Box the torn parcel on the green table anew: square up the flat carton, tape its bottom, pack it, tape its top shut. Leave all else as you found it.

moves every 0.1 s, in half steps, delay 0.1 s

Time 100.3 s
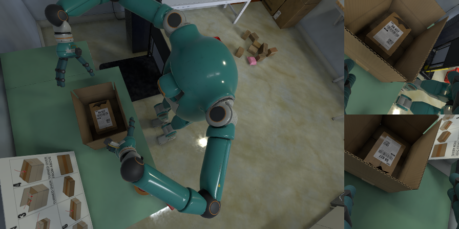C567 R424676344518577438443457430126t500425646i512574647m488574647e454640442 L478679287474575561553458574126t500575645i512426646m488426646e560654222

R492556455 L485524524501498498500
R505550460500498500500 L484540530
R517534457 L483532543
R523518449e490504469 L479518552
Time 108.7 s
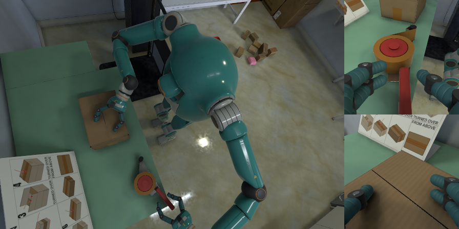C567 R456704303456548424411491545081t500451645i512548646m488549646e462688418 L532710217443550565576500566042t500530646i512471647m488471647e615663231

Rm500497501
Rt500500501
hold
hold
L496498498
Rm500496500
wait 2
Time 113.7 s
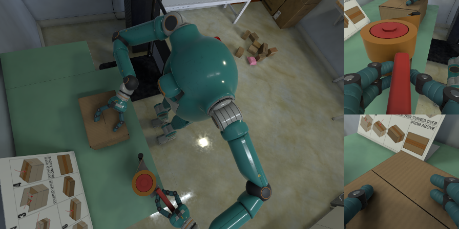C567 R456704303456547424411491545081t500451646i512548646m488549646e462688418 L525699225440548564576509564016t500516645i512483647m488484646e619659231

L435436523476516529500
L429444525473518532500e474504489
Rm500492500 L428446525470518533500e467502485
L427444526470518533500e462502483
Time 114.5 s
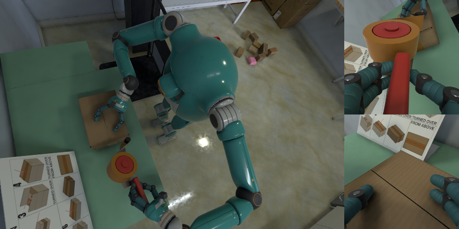C567 R456704303456547424412491546081t500451646i512548646m488548647e462688418 L495675236435547560572564527015t500516645i512483647m488484647e602659225

L427446526473518532500
L427446526470518533500
Rm500491500 L427444526470516533500t500475487i500523489m500523489
L428444525473516532500
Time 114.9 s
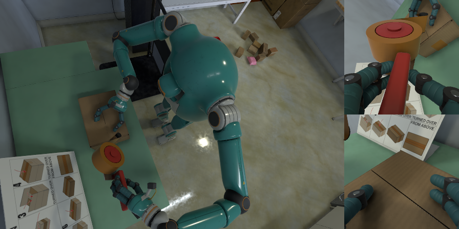C567 R456704303456547424412491546081t500451646i512548646m488548647e462688418 L479663242433546558557582501015t500516644i512483647m488483647e588659222

L428446525473518532500
L428446525473518532500
L425446526473518532500
Rt500504500 L426448528472516529500
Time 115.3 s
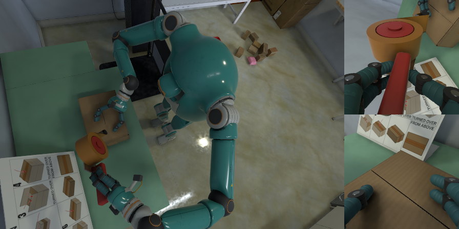C567 R456704303456547424412491546081t500450645i512548646m488548647e462688418 L464652248431543559535590475015t500516644i512483647m488483647e571659221

L428452534473514527500
L430458543474512519500
L430468554475510511500t500476488
L434478569476506505500
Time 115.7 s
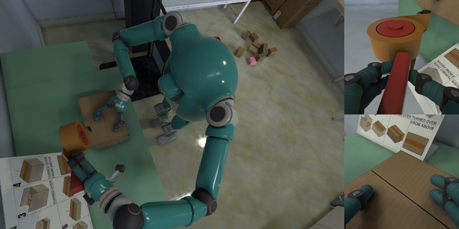C567 R456704303455547424412491546081t500451645i512548646m488548646e462688418 L449643258431545556519586453015t500515644i512483647m488483647e553655224

L440490580477502496500
L448498591481500494500e433464523
L454502598482500492500e436466526
L462508599484498493500
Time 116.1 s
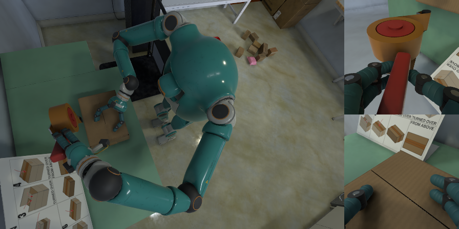C567 R456704303455547424412491546081t500450645i512548646m488548646e462688418 L438643277434557549521576439015t500515644i512483647m488483647e538647229

L467510603484498493500
L469510602484500493500
Rt500505501 L470510605484500493500
L470512605484500493500
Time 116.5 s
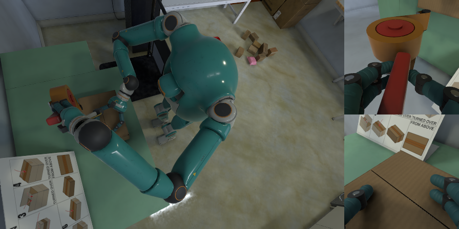C567 R456704303455547424412491546081t500450645i512548646m488548646e462688418 L432645296437566540525567430015t500515644i512483647m488483647e526643236

L470510605484500493500
L469510602485500493500
L471512603485500493500t500477489i500524488m500524488
L474514602484500493500
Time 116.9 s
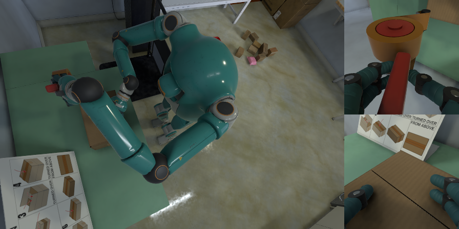C567 R456704303456547424412491546081t500451646i512548646m488548646e462688418 L426648321441575530529554421015t500515644i512483647m488483647e508635255

L478514598482500492500
Rm500491501 L487520588482500492500
Rt500505500 L496528577482500492500
L511536564482500492500
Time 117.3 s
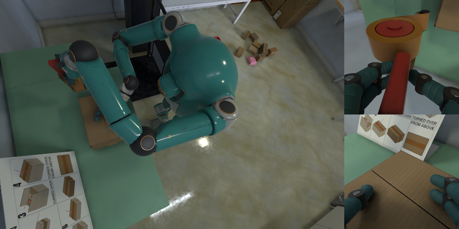C567 R456704303456547424412491546081t500451646i512548646m488548647e462688418 L423652339445581520531542415015t500516644i512483647m488483647e500630270

L519540555482500492500e484486554
L524542550480500491500
L526544549480500491500
L528546550480500491500
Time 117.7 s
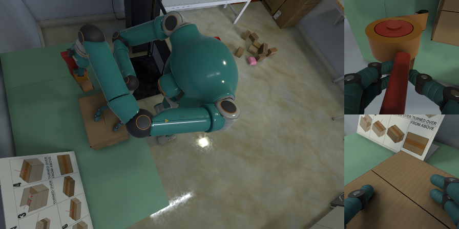C567 R456704303455547424412490546080t500451646i512548646m488548647e462688418 L428662351451587505534524409015t500516644i512483647m488483647e496627287

Rm500490500 L526542545482500492500
L515524526489500495500
hold
L499500497
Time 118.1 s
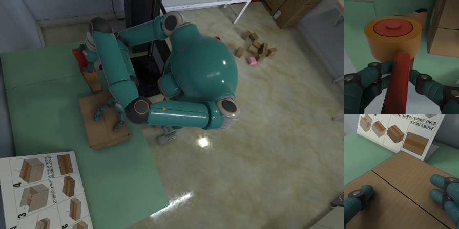C567 R456704303455547424412490546080t500451646i512548646m488548647e462688418 L432668357455589496535514407015t500516644i512483647m488483647e495628295

hold
L499500497498500499500
R497526503 L502500486487500494500
R497524503m500490499 L509500475474500490500
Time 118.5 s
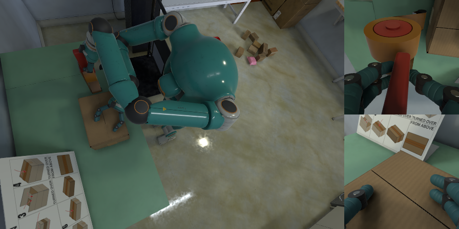C567 R456704303455547424412490546080t500451646i512548646m488548647e462688418 L433668357455589495535512407015t500516644i512484647m488483647e495628295

R497522503 L511500470466500487500
R498520504 L512500468464500486500
R498518504m500491500 L512496468470500489500t500474488i500522490m500521491
L513488466479500493500t500472486i500520491m500518493
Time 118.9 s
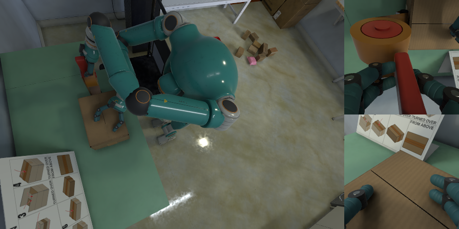C567 R456704303455548424412491546080t500451646i512548646m488547646e461688418 L435668350463589474535487407016t500520646i512486645m488487644e495624301

R498516504 L515474463493500497500i500518492m500515494
L517466457505500502500
Rm500493500 L518468451513500506500
Rt500502500m500494500 L519474447519498506500e515496413
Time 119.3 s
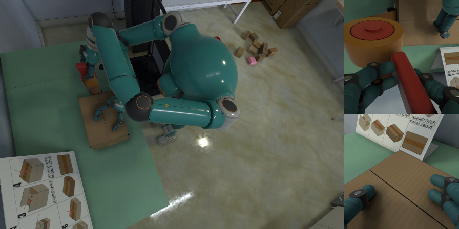C567 R456704303455548425412490546077t500453646i512548646m488546646e461688418 L438662342461589476535491407017t500520647i512483644m488487644e496622290

Rm500495500 L521480444523500508500e520504406
Rt500501500 L522486442522500510500e525512404
Rm500496500 L524496441518500508500
Rt500499500 L524502443515500505500t500470484i500521492m500516494
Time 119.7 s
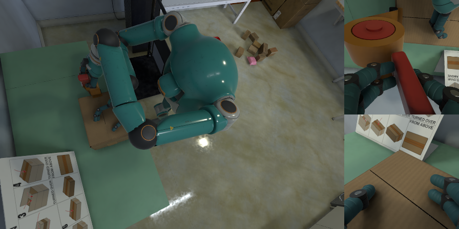C567 R456704303455548425412490546077t500454646i512548646m488546646e461688418 L443659331454588493535511407017t500519647i512484644m488487644e501624270

Rm500496500 L523502444510500502500
R501514503m500497501 L521506448504500500500
R506504505503496497500t500498500e491488505 L518508455503500499500
R512490512503490497500m500498501 L514506465
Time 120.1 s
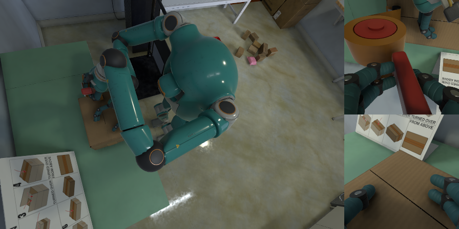C567 R456704303455549425412490546077t500453646i512548646m488546647e461688418 L447659322452588499535518408016t500519646i512484644m488486645e506627259

R530482526503480497500t500498500 L508506477500500500500
R546478540501472498500m500501500 L505504489
R559490550500464500500m500503499e494460572 L502506495
R561498554500462500500e497454575 L502506495498500499500
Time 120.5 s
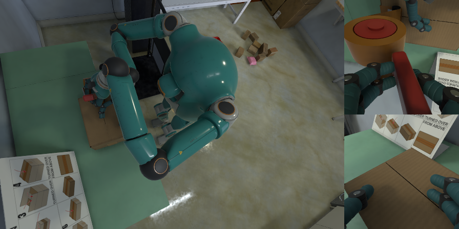C567 R466701311471550418404491528078t500451646i512548646m488545647e459680429 L448659317451587500535519408016t500519646i512484644m488486645e510629253

R557506549500464500500m500503499e502456569 L501506494500500500500
R547514541500466500500 L502508490502500501500
R527526527500474500500m500501500 L506508481502500501500
R511532516501482498500 L512510468504500502500i500520493
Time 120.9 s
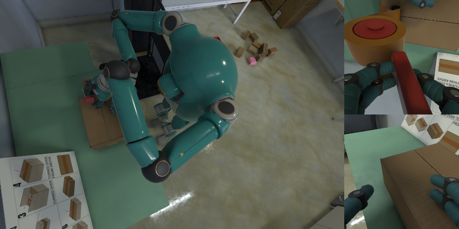C567 R476703319491550414401490505080t500451646i512548646m488548646e460673441 L449660315451587502534522409016t500519646i512484644m488486645e512630250

R502524505501490498500 L521514448509500504500
R499516502 L528518427511500505500
R498516499503500497500 L532522414513500506500
Rm500498501 L534522410513500506500e596526427
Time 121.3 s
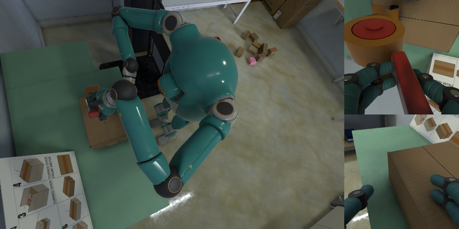C567 R477705320494549413401488500081t500451646i512548646m488550646e460671443 L455662302447584510533532411017t500519646i512483644m488486645e525636236

L536522411513500506500e604520435
Rm500497501 L535520413511500505500e606518444
L535522413511500505500e607516456
L533522412511500505500e610508466
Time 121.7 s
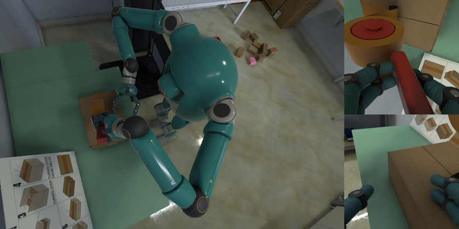C567 R477705320494549413401488500081t500451646i512548646m488550646e460672443 L462666284443580520532544416017t500519646i512483645m488486645e549641224

Rm500496501 L533524412509500504500e608500474
Rm500496502 L534524410509500504500
L535524413509500504500t500470483i500520494m500515495
L536524411508500506500
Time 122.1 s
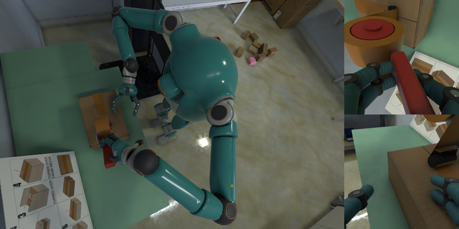C567 R477705320494549413401488500080t500451646i512548646m488549647e460671443 L470670266440574529530555422017t500519646i512483645m488486645e572640219

Rm500496501 L531524415508500506500
L527520425507500503500
Rm500495501 L520516445504500502500
L512510464504500502500
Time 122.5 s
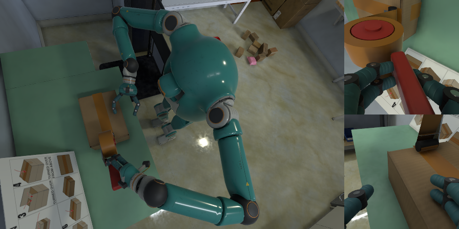C567 R477705320494549413401488500080t500451646i512548646m488549647e460672443 L475674252437569536527563427017t500519646i512483645m488486645e586637220

L505506478513502506500
L503502488520502509500e521504503
L501498494527500514500
L498494495528498515500
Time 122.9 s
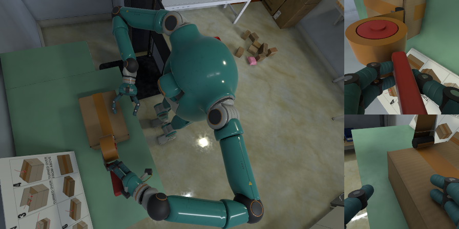C567 R477705320494549413401488500080t500451646i512548646m488548647e460671443 L476674249433558547522575438016t500517645i512482646m488484646e590639221

L497498497531500514500i500522491m500519492
Rm500495500 L497498497534500513500
L502502490532500512500t500476487i500525489m500523490
L505502478527500512500t500478489m500526489
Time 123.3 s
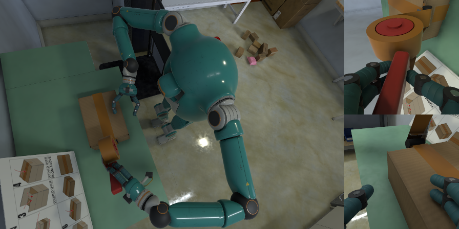C567 R477705320494549413401488500080t500451646i512548646m488548646e460671443 L476673249428539558515589458015t500513642i512480648m488481648e593650221

L514512465520500509500e510572511
L518520455516500507500e509576515
Rm500495501 L519528454516500507500e503574517
L514528458516500507500e498564519
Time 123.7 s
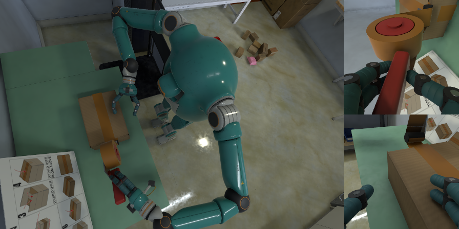C567 R477705320494549413401488500080t500451646i512548646m488548646e460672443 L480676240426527562509595469015t500513642i512481648m488481648e594665224

L511540470519500506500e494570524
L508548477521500507500t500479490i500527488m500526487e490576528
L506558483521500507500e488572527
L505550485520500509500e487556525
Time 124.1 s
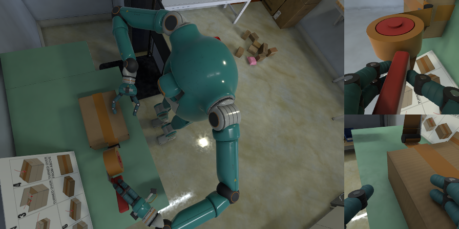C567 R477705320494549413401488500080t500451646i512548646m488548646e460672443 L482686235425515565504598482015t500513642i512481648m488481648e593680229

L502532490515500507500
hold
hold
hold
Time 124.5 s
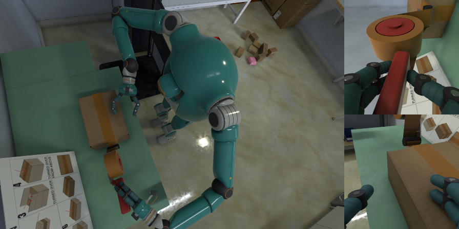C567 R477705320494549413401488500080t500451646i512548646m488548646e460671443 L482690234425510566502599487015t500513643i512481648m488481648e591684231

L492498512499500506500
R500516500 L486496522499500513500
Rm500494502 L481496522500500511500
L481496518499500506500t500479491m500526487
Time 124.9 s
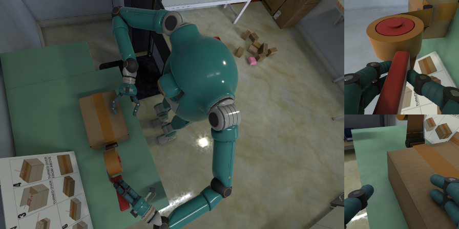C567 R477705320494549413401487500080t500451646i512548646m488548646e460671443 L480689237425507565497599486015t500513643i512481648m488481648e591685232

L483498514
Rm500494501 L484500511
L486500511504500502500
L486500511
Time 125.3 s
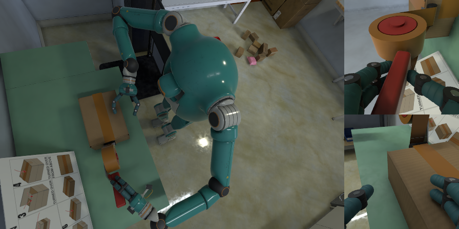C567 R477705320494549413401487500080t500451646i512548646m488548647e460672443 L477689240424507565495599484015t500514643i512482647m488481648e589687233

L490498508
Rm500494500 Lt500480491m500528486
hold
hold
L503498519498496499500
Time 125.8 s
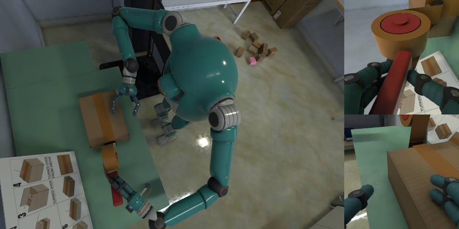C567 R477705320494549413401487500080t500451646i512548646m488548646e460672443 L476689240424507565495599484015t500514643i512482647m488481648e588687233

L505496533490490498500
Rm500493501 L497482545480490495500e535462485
L487466549475496491500e517434468
Rm500493501 L479456552473500488500e496416459
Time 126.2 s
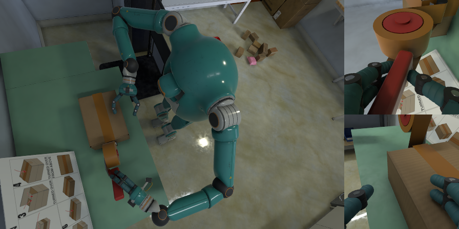C567 R477705320494549413401487500080t500451646i512548646m488549646e460672443 L476688245421515560499596473015t500515643i512483647m488481648e594683231

L474458554471500487500e482410461
R498516499 L475458550473500488500e473408466
L479460543478500490500e474416475
L489474524487500494500e482450487
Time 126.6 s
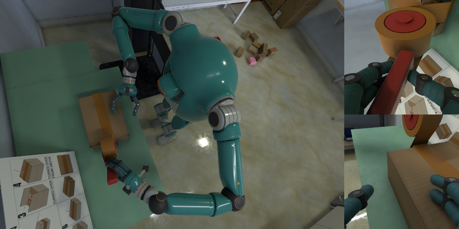C567 R477705320494549413401487500080t500451646i512548646m488548646e460672443 L472680255424538553508586450016t500515643i512483647m488481648e591662223

L499484502496500498500t500479492i500523488m500529485
L511494470
L522494442507500503500
L527496431511502505500
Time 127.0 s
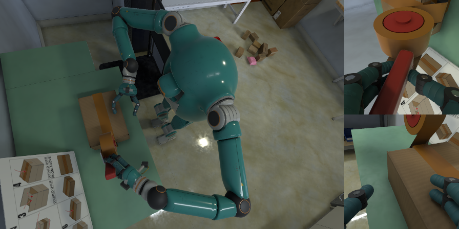C567 R477705320494549413401487500080t500451646i512548646m488548646e460672443 L473677254425544549511582444016t500517644i512485647m488483647e592656222

L527496435509502504500t500475489m500524487
L515498461505500502500i500520490m500524488
L504498486
hold
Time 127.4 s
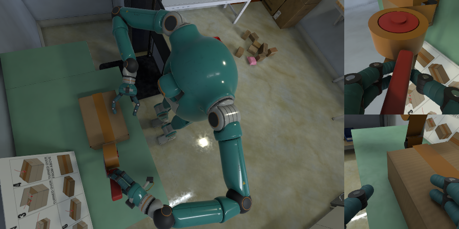C567 R477705320494549413401487500080t500451646i512548646m488548646e460672443 L477676243424541551509584447016t500518645i512486646m488484646e595660223

hold
R475484517t500495500i500504500m500498501 L498468499e500474496
R450454534t500487500i500513500m500508502 L499438502
R442432537501502494500t500479500i500517500m500518501 L498430510507496499500
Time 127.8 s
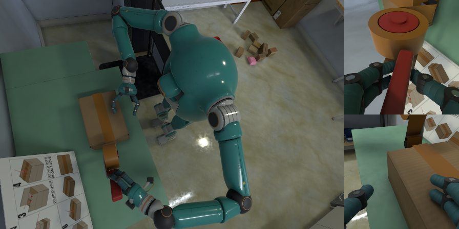C567 R473703323494550414401489500082t500449646i512550647m488546647e459663447 L477672243424541551509584447016t500518645i512486646m488484646e595655222

R450436534502506495500t500478500i500522500m500526499 L496448518513492495500
R456444524502508495500t500486500 L492460527516490494500
R461452518504510495500 L489472534519486491500
R468464512504514495500e502456505 L484488545527480488500
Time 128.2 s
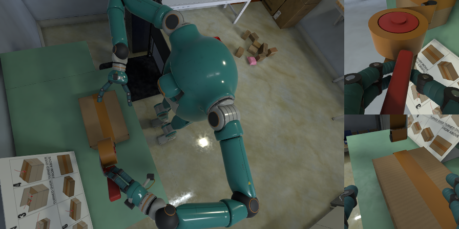C567 R463689329492552415400493504126t500425646i512574647m488572647e459646453 L475661247423540550516588455016t500518645i512486646m488484646e595647221

R475468506505518494500e498470499 L480500555531476485500
R477472503508520493500 L478508558533474484500
R478474501508520493500 L480510559533474484500
R482480501507518494500 L483508552530476487500
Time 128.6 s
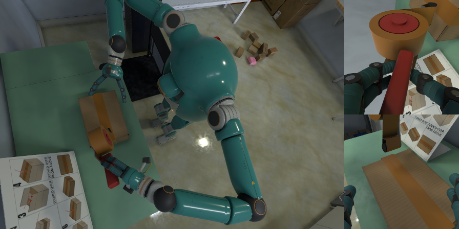C567 R457683331484556419402497517126t500425646i512574647m488574647e459641452 L471661259419540543533592478016t500518645i512486646m488484646e592636221

R487484501504514495500 L485506544526480490500
R487484499504512495500 L486506540524484491500
R487484501504514495500 L487508543524484491500
R487484501504514495500 L487508544525484489500
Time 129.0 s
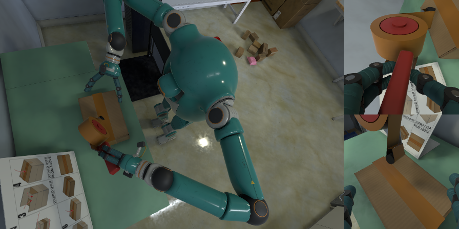C567 R454679331478560423404499527126t500425646i512574647m488574647e458639450 L469663267417540539542591497016t500518645i512486646m488484646e588632221

R487484501504514495500 L487506544525482489500
R482480501507516494500 L483508547528478486500
R480476500507518494500 L481508553533474486500
R478474499507520494500 L478508558535472485500
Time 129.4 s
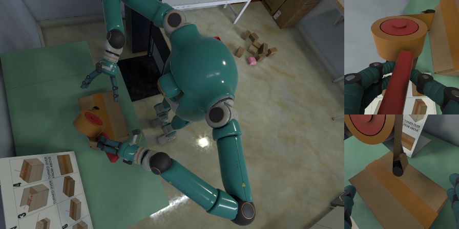C567 R450675331471564429408502539126t500425646i512574647m488574647e456636446 L465665278416543533551584522016t500518645i512485646m488484646e576644219

R478474501508520493500 L478508560536472483500
R479474502508520493500 L479508561535472485500
R480474500506520492500 L479508561535472485500
R478474499506520492500 L479510561535472485500
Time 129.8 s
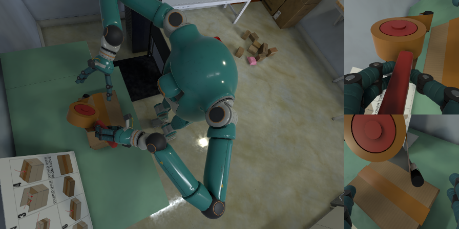C567 R445669332465569437415504552126t500425646i512574647m488574647e454632442 L460667291415546526552568551016t500518645i512485646m488485646e557660223

R478474501508520493500 L479510563535472485500
R478474501507520494500 L479510563536472483500
R478474501507520494500 L479510561535472485500
R478474499508520493500e494474469 L479510561533472484500
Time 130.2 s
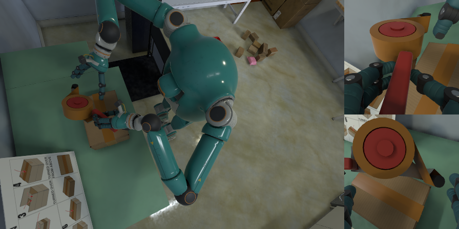C567 R440664332460574446424506565126t500425646i512574647m488574647e452628436 L456669304417552520547546576016t500518645i512485646m488485646e537670235

R478474499508520493500 L479508563533474484500
R478474501508520493500 L479508561533474484500
R479476502508520493500 L479510561533474484500e438520569
R480474500507522494500 L479508561533472484500e443516569
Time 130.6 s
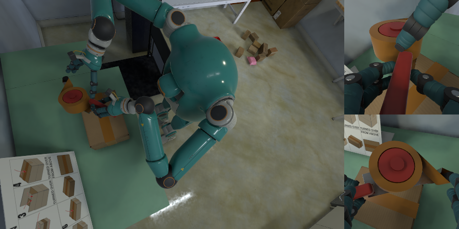C567 R435658332457579457435506576126t500425646i512574647m488574647e451623430 L451672317421558517534520592016t500518645i512485646m488485646e522675249

R480474500507520494500 L480508559533474486500e451516570
R485482500504514495500 L488506541523482493500e472514549
Le491506520
hold
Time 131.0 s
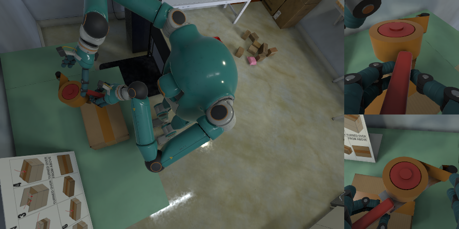C567 R431654333455583465445505583126t500425646i512574647m488574647e450621426 L448674327424563515519499598016t500518645i512485646m488485646e515678259

hold
L500498500
Lt500474488m500522490
R496514498501502498500
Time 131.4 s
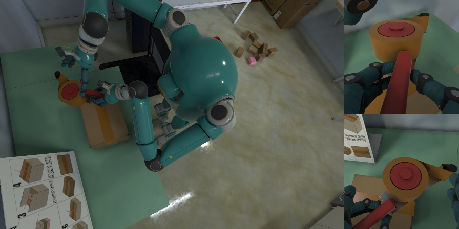C567 R431654333455582465445505583126t500425646i512574647m488574647e450621426 L448674327424563515519499598016t500518645i512485646m488485646e515678259

R484550493500506491500
R474580489499508487500 L502498501499500502500
R473586488501508487500
R477572488500506491500e493530486
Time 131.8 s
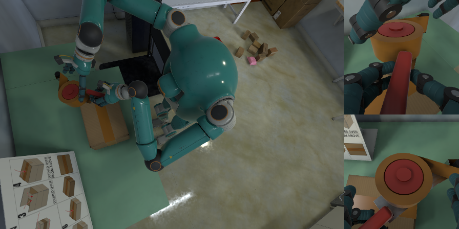C567 R428666331460585467449508585126t500425646i512574647m488574647e449626424 L448674327424563515519500598016t500518645i512485646m488485646e515678259

R480562487500504496500
R485544489
R493524492
hold
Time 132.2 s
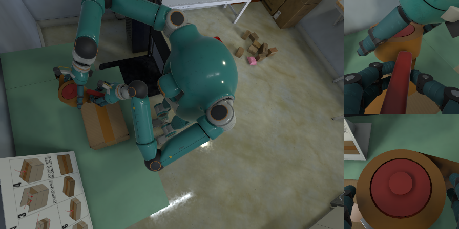C567 R424678328462587468451510587126t500425646i512574647m488574647e448632421 L448673327424563515519500598016t500518645i512485646m488485646e515677259

hold
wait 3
R502498501
hold
hold
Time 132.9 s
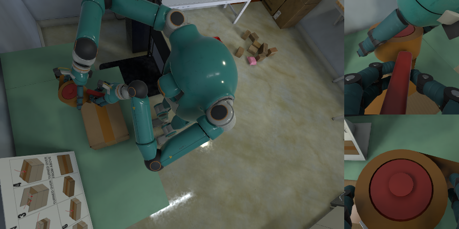C567 R424678328461587468451510587126t500425646i512574647m488574647e448632421 L448674327424563515519500598016t500518645i512485646m488485646e515677259

hold
Rt500507500i500493500m500494500
Rt500512500i500488500m500488500
Rt500510499i500489499
Rt500508499i500490499m500490499
